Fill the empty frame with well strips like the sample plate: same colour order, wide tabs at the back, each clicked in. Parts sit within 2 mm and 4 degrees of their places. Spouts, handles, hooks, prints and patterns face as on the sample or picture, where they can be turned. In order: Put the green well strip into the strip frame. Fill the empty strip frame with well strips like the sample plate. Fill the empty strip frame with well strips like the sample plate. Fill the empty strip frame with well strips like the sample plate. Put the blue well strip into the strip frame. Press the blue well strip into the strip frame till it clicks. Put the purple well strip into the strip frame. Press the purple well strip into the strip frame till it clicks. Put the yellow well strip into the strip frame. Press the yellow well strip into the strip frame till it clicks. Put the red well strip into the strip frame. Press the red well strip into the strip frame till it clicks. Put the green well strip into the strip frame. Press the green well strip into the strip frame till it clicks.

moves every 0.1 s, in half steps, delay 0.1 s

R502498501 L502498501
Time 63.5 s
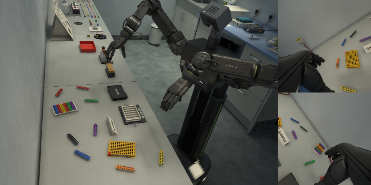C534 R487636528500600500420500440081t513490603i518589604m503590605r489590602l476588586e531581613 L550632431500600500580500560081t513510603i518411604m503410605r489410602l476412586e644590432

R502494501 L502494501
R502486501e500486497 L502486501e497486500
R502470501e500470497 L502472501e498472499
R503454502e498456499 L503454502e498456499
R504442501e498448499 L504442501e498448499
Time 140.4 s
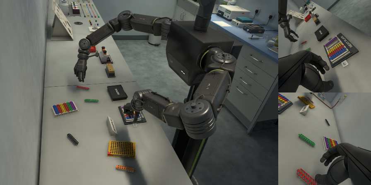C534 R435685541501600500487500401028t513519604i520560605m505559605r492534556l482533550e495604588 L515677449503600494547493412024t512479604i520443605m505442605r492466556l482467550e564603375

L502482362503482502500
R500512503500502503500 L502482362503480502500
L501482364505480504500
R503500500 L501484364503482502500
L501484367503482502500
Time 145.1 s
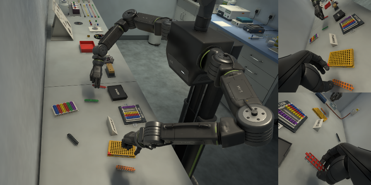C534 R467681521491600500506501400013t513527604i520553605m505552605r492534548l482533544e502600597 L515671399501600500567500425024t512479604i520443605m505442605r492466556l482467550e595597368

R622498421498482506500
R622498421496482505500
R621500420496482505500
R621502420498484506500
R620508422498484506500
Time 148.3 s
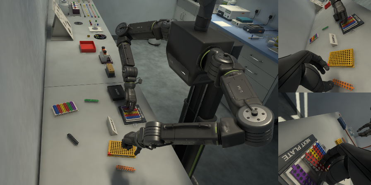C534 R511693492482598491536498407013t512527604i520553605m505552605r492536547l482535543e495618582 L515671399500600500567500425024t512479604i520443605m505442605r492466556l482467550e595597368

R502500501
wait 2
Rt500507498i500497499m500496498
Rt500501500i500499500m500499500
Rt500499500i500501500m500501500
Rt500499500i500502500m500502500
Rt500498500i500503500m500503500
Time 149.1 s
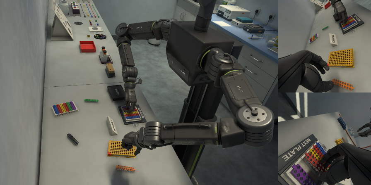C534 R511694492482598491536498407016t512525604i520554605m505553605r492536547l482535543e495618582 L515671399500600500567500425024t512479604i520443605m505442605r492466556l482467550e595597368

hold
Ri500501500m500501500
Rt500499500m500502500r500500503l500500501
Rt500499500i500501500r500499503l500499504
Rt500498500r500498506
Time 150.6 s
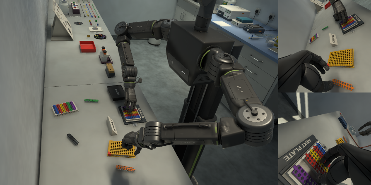C534 R511693493485599495535501406022t512522604i520557605m505557605r492534555l482533550e493616581 L515671399500600500567500425024t512479604i520443605m505442605r492466556l482467550e595597368

R503500520526510482500
R503506512
R502510507
R502514504
R502518501501500498500
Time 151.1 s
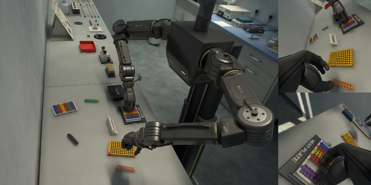C534 R512693496496599511530512405022t512522604i520557605m505557605r492534555l482533550e490613577 L515671399500600500567500425024t512479604i520443605m505442605r492466556l482467550e595597368

R502520501
R500522503 L500500503
R500522507i501503502m501504502
Ri501505502m501505502
R498518509i501506503
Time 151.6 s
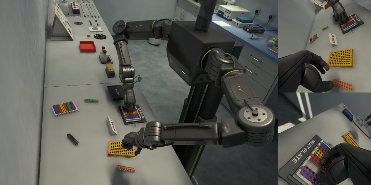C534 R512694495497599510530511405019t512522604i519553603m505553604r492534555l482533550e490614577 L515671399500600500567500425024t512479604i520443605m505442605r492466556l482467550e595597368

Ri501507503m501507503
Ri501508503m501508503
Rm501508503
R498502509t501497501i501512503m501512503
R497474508503502502500i501514503m501513503
R483446510502504501500i501514502
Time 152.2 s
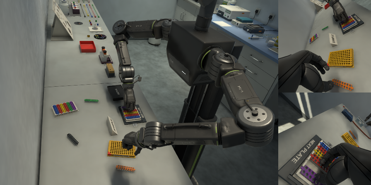C534 R512694496497599511530511405024t512520604i520556605m506558605r492534555l482533550e490613577 L515671399500600500567500425024t512479604i520443605m505442605r492466556l482467550e595598368

R459428512497508500500t500499500i501506500m500505500
R430432521496510499500i500496499m499496499
R407452529494512498500i499493499m499494499
R390472531494512498500i499494499m499494499e512458528
R382486532493512500500e509470519
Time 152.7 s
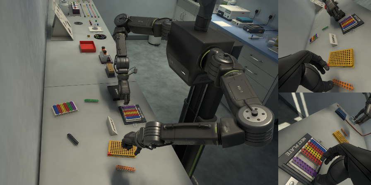C534 R502683499498600509525509404031t513519605i520563606m505563606r492534555l482533550e492604584 L515671399500600500567500425024t512479604i520443605m505442605r492466556l482467550e595597368

R379494533494514501500
R381498534494514501500
R381500534494514501500
R381502534493512500500
R384508534493512500500
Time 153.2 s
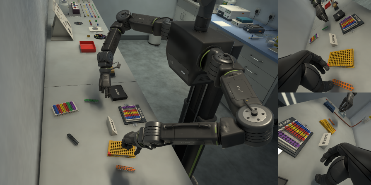C534 R473681506500600504514504401028t513519605i520560605m505560605r492534555l482533550e494602587 L515671399500600500567500425024t512479604i520443605m505442605r492466556l482467550e595597368

R388516532494512501500
R409528525494512501500
R444542516496510502500
R476540509
R495528504
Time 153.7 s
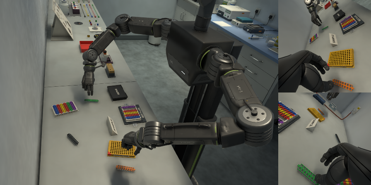C534 R453686511501600500506500400028t513519605i520560605m505560605r492534555l482533550e492608583 L515671400500600500567500425024t512479604i520443605m505442605r492466556l482467550e595597368

hold
hold
hold
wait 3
R504498501
hold
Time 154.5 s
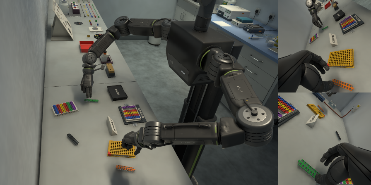C534 R453689512500600500506500400028t513519605i520560605m505560605r492534555l482533550e492609583 L515671400500600500567500425024t512479604i520443605m505442605r492466556l482467550e595597368

hold
hold
R502516501500502500500e496504492
R500534500e493516482
R500544500498502499500e494522481
R500542500
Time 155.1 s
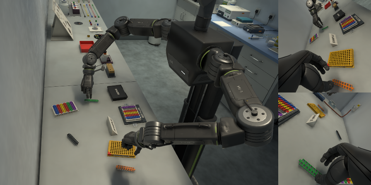C534 R453691512500600500505500400028t513519605i520560605m505560605r492534555l482533550e492609582 L515671400500600500567500425024t512479604i520443605m505442605r492466556l482467550e595597368

R502532501
R502524501
R502516501
R502510501
R502504501
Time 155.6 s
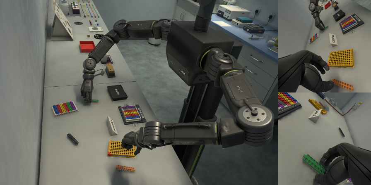C534 R453699511501600499505499400028t513519605i520560605m505560605r492534555l482533550e491614579 L515671400500600500567500425024t512479604i520443605m505442605r492466556l482467550e595597368

hold
hold
Rt500502500i500497500m500497500
R502500501t500508500i500491500m500495500
Rt500510500i500495500m500495500
Rt500505500i500494500m500494500
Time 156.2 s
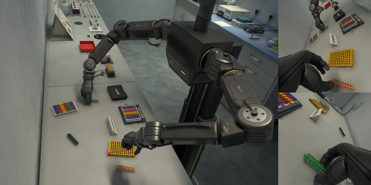C534 R453699512500600499504499400021t513523605i520555606m505557606r492534555l482533550e491614579 L515671400500600500567500425024t512479604i520443605m505442605r492466556l482467550e595597368

Rt500505500i500496500m500494500
Rt500502499i500497499m500499499
Rt501509497i499496498m500498498r500500499l500500499
Rt501515495i499494498m500496497r500500497l501500498
R503496500t501516495i499494498m500494498
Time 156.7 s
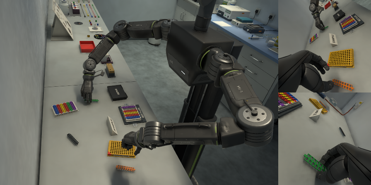C534 R453699511500600499504499400014t513527604i520552605m505553605r492534555l482533550e491614579 L515671400500600500567500425024t512479604i520443605m505442605r492466556l482467550e595597368

R503478500i499493498m500494498l501500498
R506456499500498503500i499492498r499500498l501500498
R521428495501494506500m500493497r499500498
R542414491500490507500r500500498l500500498
R572420483500488507500e513446537
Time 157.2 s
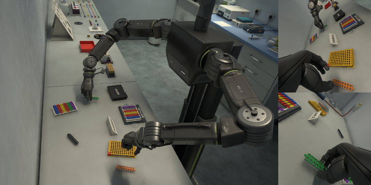C534 R454691511498600500506500400012t512528604i520552606m506553605r491534551l483533547e492608583 L515671400501600500567500425024t512479604i520443605m505442605r492466556l482467550e595597368

R596438474500486507500t502513495r500500498l500500498
R614464470500486507500
R624482467498486509500
R628494465497486508500m499494498r500501498l500501499
R628498465497486508500
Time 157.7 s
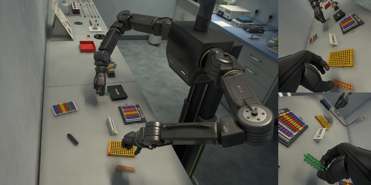C534 R475681505491600499516501401012t513528604i520552606m506553605r492534549l482533545e495601589 L515671400500600500567500425024t512479604i520443605m505442605r492466556l482467550e595597368

R628500465498486506500
R626506466498488506500
R621516467497488508500
R608528470497488508500
R577542480497490508500
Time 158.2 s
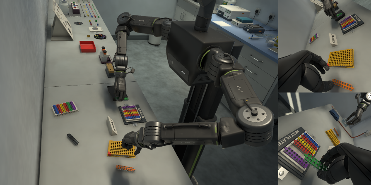C534 R502683498486599497525501403012t513528604i520552606m505553605r492535548l482534544e495608588 L515671399500600500567500425024t512479604i520443605m505442605r492466556l482467550e595597368

R545548489498492506500
R518536496
R507520500
hold
hold
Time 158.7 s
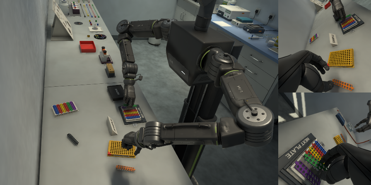C534 R509690496483598495530500404012t513528604i520552606m505553605r492535548l482534544e496615585 L515671399500600500567500425024t512479604i520443605m505442605r492466556l482467550e595597368

hold
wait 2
R499498502
hold
hold
R500500503
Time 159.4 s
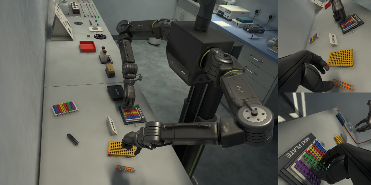C534 R509690496483598495530500404012t513528604i520552606m505553605r492535548l482534544e496615585 L515671399500600500567500425024t512479604i520443605m505442605r492466556l482467550e595597368

hold
Rt503513496i498492497r500501499l500501499
hold
R502500501498500499500
R502500501492502497500
R502502501488504493500
R502504504489504495500
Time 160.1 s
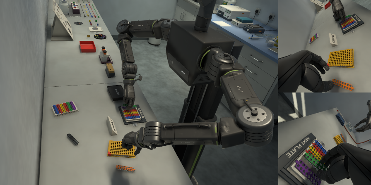C534 R509691496484599493529498404012t514528604i519552605m505552605r492536547l482535543e497615587 L515671399500600500567500425024t512479604i520443605m505442605r492466556l482467550e595597368

R502504504492504497500
R503506502t500513496m500496498l500501500
R503508500
R503510500
R502510501
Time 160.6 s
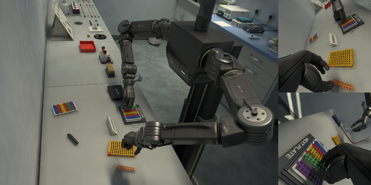C534 R509692496486598489527493404012t513528604i519552605m505553605r492536547l482535543e498616588 L515671400500600500567500425024t512479604i520443605m505442605r492466556l482467550e595597368

R502508501
R502506501
R502504501
hold
hold
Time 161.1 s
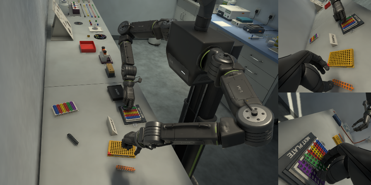C534 R509694496486598489527493404012t513528604i519552605m505553605r492536547l482535543e498617587 L515671400500600500567500425024t512479604i520443605m505442605r492466556l482467550e595597368

hold
Rt501507498i500496499m500497499
Rt501500500i500499500m500499500
Rt500499500i500501500m500501500
Rt500499500i500502500m500502500
